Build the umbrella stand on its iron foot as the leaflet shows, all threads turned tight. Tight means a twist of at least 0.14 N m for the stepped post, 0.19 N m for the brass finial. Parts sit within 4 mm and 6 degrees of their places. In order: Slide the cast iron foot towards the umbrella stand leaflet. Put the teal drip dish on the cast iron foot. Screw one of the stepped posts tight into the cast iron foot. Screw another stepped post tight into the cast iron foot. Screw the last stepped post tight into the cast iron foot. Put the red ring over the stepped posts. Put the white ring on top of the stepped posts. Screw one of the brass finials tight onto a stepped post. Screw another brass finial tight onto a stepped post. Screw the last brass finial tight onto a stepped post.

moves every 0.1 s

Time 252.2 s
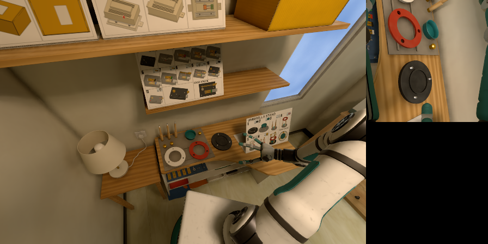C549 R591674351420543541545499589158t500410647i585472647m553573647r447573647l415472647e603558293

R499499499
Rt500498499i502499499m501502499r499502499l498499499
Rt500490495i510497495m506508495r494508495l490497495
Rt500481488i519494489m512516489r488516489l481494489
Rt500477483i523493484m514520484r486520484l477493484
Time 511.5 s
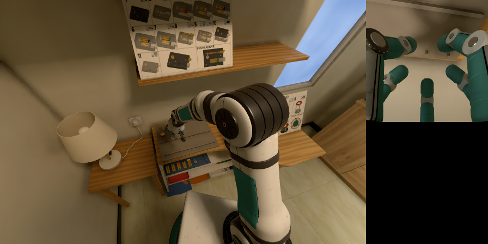C549 R483670385482592536410470533049t500467646i531489647m520527647r481526646l468490646e529543296

R460519509504459486500
R463519510502463488500
R470518510496472489500
R478516511491482489500
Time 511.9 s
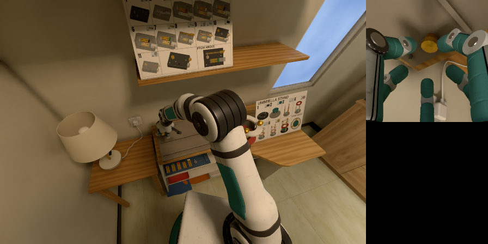C549 R467679389484595526403488481049t500467646i531489647m520527647r481526646l468490646e519554306

R486513511487491489500
R492511510485497490500
R496508507488500493500
R498505504493500496500
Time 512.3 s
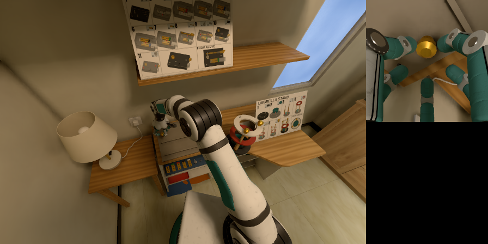C549 R463685393496600506403498474049t500467646i531489647m520527647r481526646l468490646e512569315

hold
hold
hold
hold
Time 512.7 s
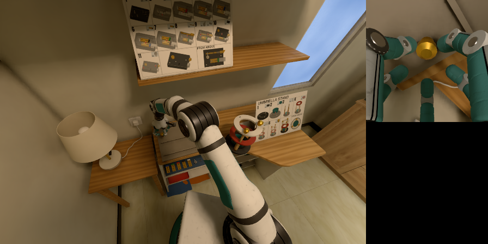C549 R463685394498600504403499474049t500467646i531489647m520527647r481526646l468490646e512571316

hold
hold
R501498499
R502498499
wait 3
R500501499499500500500
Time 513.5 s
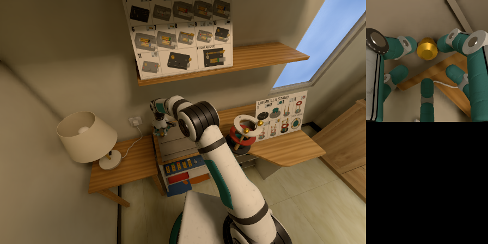C549 R463685394498600504403499474049t500467646i531489647m520527647r481526646l468490646e512571316

R501503499t500501500i497501499m499499500r501499500l501500500
R501508499499500499500t500505500i494502499m497496500r503496500l505501500
R501512499499500499500i495502500
R500514500498500499500t500505500i496502500m497496500r503496500l505501500
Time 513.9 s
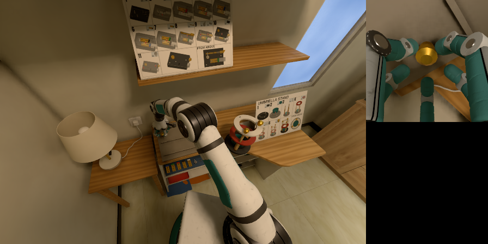C549 R463689394499600502403499474042t500471646i527491646m518524647r483524647l472491647e511574318

R500513500t500505500i496502500m497496500r503496500l505502500
R501509499499500499500t500505500i495502500m497496500r503496500l505502500
R501504499t500505500i495501500m497496500r503496500l505502500
R500501499t500505500i495501500m497496500r503496500l505502500
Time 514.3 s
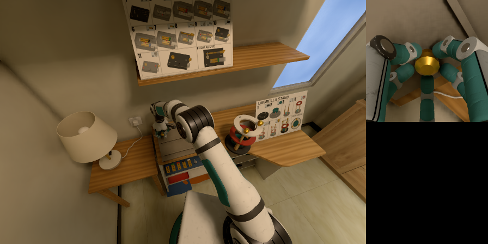C549 R463694394500600500403500474031t500477647i522493647m514520647r486519647l477493647e510578320

Rt500505500i495502500m497496500r503496500l505502500
Rt500499500i500500499m497496500r503495500l505502500
R501499499t500506497i492503496m495493496r504493496l507502496
Rt500518490i476508485m486480485r514480485l523507485
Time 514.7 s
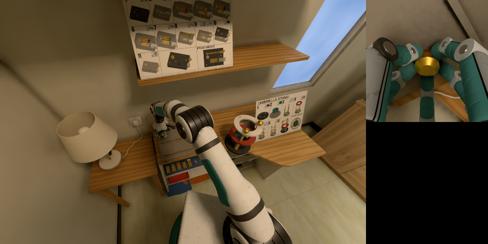C549 R463694394500600500403500474026t500478647i521493647m513517647r488517647l480493647e510578320

R501499499500501500500t500524486i469510479m481475478r518475478l529510478
Rm482476480r518476480l528510480
hold
Rl528509481
Ri471509480
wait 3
R501494499
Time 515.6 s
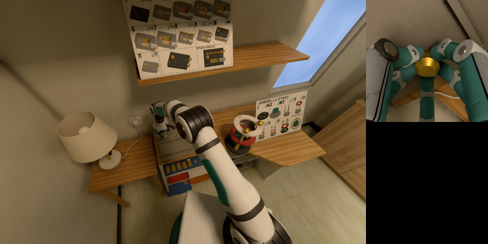C549 R463694394500600500403500475023t500480646i519494646m512516646r489516646l482494646e510578320

R502490499
R510484498503498501500
R521478498506496502500
R536474498510493503500t500524484i468510476m481473476r519474476l531510477
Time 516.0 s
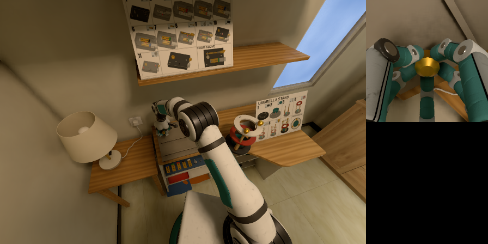C549 R467688394498600504404500472023t500480646i519494646m512516646r489516646l482494646e513571317

R548473497513491503500t500527482i464511472m479470472r521471472l534511473
R556472497516490503500t500529479i462512468m477468468r523469468l537512469
R559472497517490502500
R560473497517490501500l537511469
